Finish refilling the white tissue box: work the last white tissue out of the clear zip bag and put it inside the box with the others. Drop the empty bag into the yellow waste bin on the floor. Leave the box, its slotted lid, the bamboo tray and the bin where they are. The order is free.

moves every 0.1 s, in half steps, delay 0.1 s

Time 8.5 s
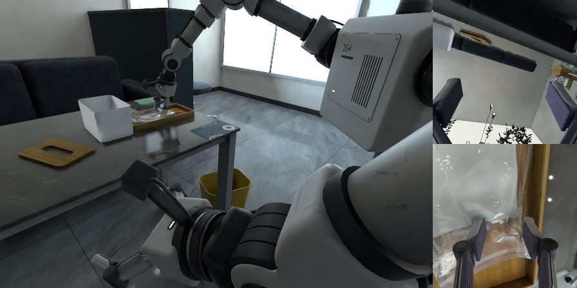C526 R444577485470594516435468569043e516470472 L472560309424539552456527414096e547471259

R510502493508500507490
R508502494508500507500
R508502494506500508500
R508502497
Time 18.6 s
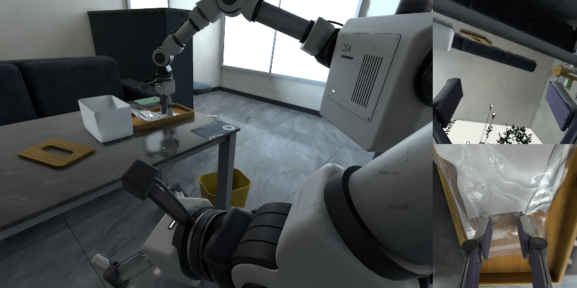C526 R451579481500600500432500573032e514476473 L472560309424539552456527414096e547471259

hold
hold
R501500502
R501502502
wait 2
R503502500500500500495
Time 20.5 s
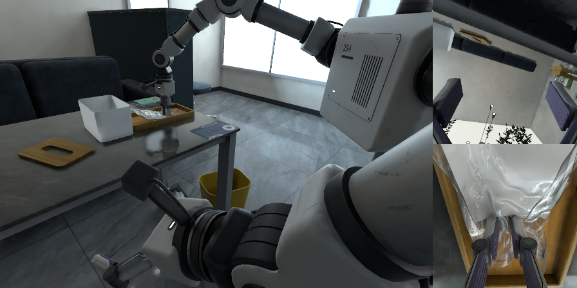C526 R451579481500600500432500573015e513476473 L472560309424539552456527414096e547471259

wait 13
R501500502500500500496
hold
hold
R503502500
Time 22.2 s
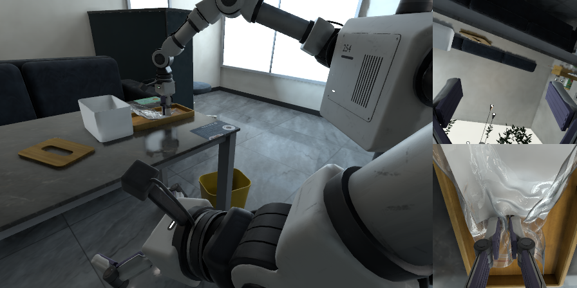C526 R451579481500600500432501573011e513476473 L472560309424539552456527414096e547471259

R503502500500500500497
hold
hold
hold
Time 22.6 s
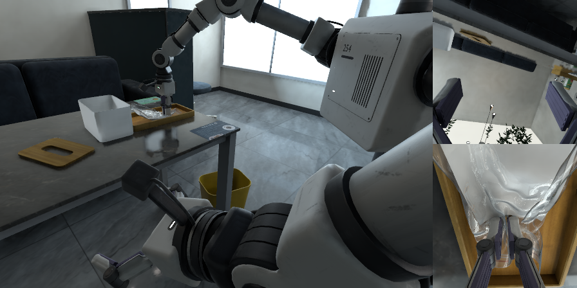C526 R451579481501600500432501573007e513476473 L472560309424539552456527414096e547471259

R501502502501500502497
hold
R501502502500500500505
hold
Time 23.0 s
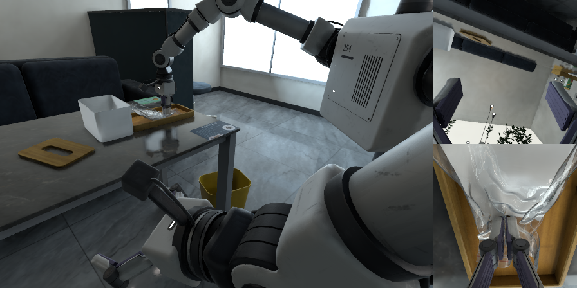C526 R451579481500600500432500573003e513476473 L472560309424539552456527414096e547471259

hold
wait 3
R503500500500500500510
hold
hold
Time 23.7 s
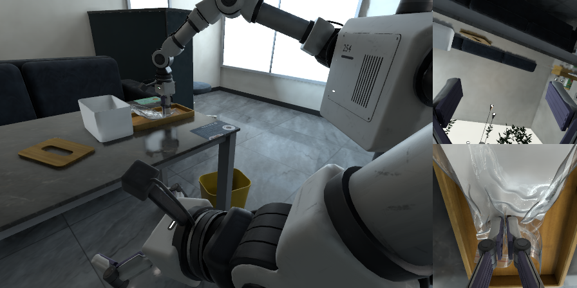C526 R451579481500600500432500573006e513476473 L472560309424539552456527414096e547471259

hold
R503502500500500500510
hold
hold
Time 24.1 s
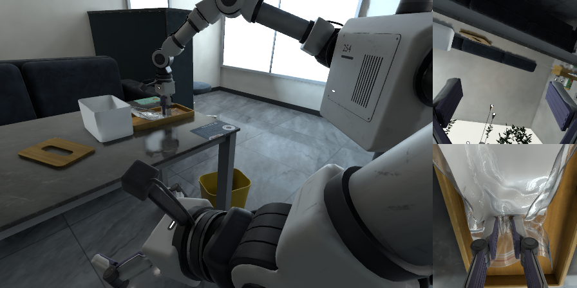C526 R451579481500600500432500573024e513476473 L472560309424539552456527414096e547471259

hold
R502500503500500500508
hold
R503502500
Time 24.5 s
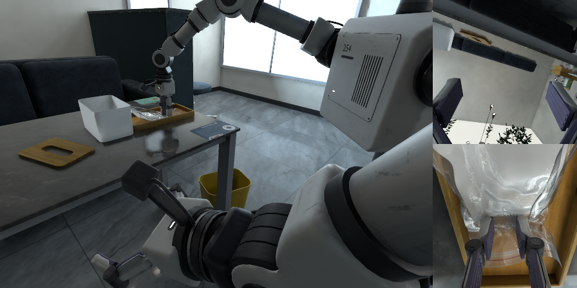C526 R451579481500600500432500573032e513476473 L472560309424539552456527414096e547471259

hold
R503500500
R501498502
R501490502501500502500
R501464502503498508500
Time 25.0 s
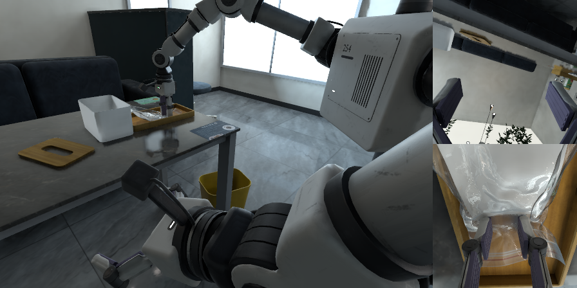C526 R451579481500600500432500573032e513476473 L472560309424539552456527414096e547471259

R498438501506498515500
R488434494511498522500
R472448489514498525503
R454466485517498530500
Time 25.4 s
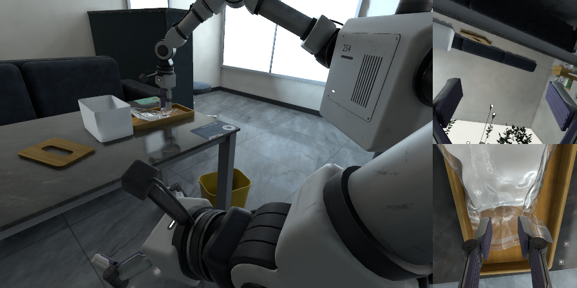C526 R450570481491600504432491572032e517467473 L472559309424539552456527414096e547471259

R444478482520498533500
R439482479522496536500
R444482479520496533500
R466488485511498522500
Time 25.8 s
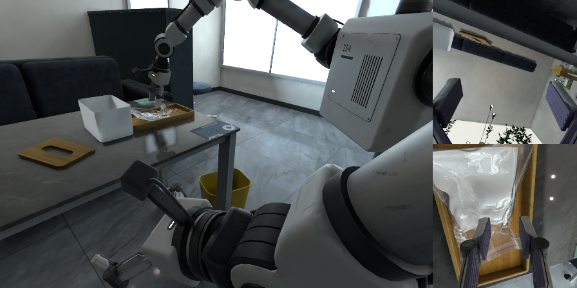C526 R440564477470594517435467568035e518464465 L472560309424539552456527414096e547471259

hold
hold
R502500503
hold
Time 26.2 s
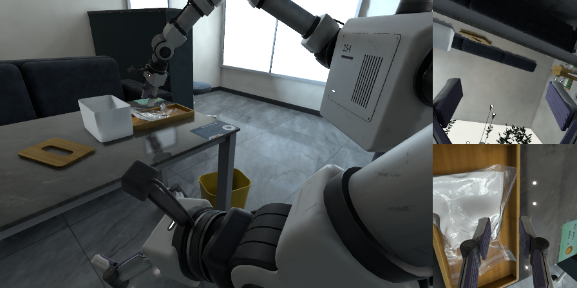C526 R435563475462590521438458566035e517464462 L472560309424539552456527414096e547471259

R501508504496502501500
R498524507490506500500
R496536511486508501500
R494540512483510500497
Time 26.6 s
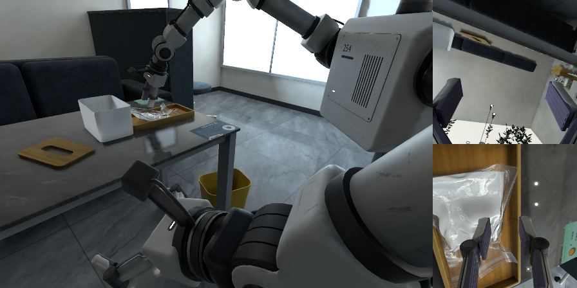C526 R434566476462591518439461569035e516467464 L472560309424539552456527414096e547471259

R497540512483510500500
R498538511483510500500
R499526508487508500500
R501512504
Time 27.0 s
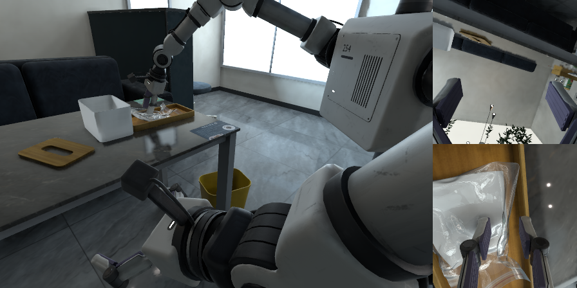C526 R433574478463592510444469577035e513473468 L472560309424539552456527414096e547471259

hold
R503498500501500502468
hold
hold
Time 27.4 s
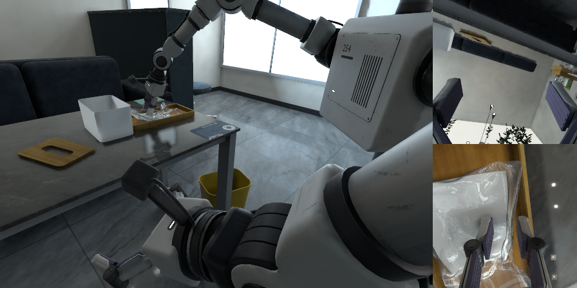C526 R433575478463593510445470578009e513473468 L472560309424539552456527414096e547471259

hold
hold
hold
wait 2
R503472500 L496486518492512519495
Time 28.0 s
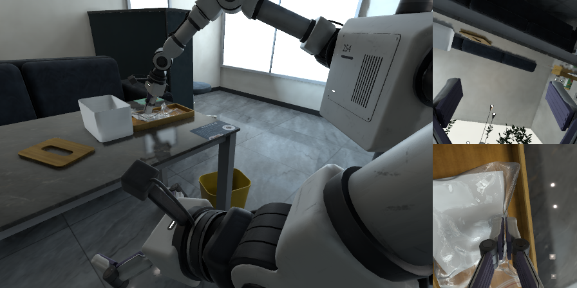C526 R433575478463592510445470578002e513473468 L472560309424539552456527414096e547471259

R503444500499500498500 L492474536485524536491
R503428498 L489470546481530544500
R505428494 L488470547481532547495
R510432480494502495500 L488468547482532549500
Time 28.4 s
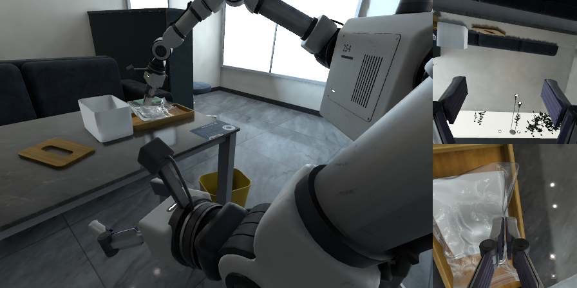C526 R433563477464593509445471578002e517466468 L469555317426525562437502423081e540470265

R516438468488508491500 L489468546482532549496
R523446450480514487500 L489470546481532547500
R527452437475518484500 L488470544481532547495
R531454429471520482500 L489470546481532547500
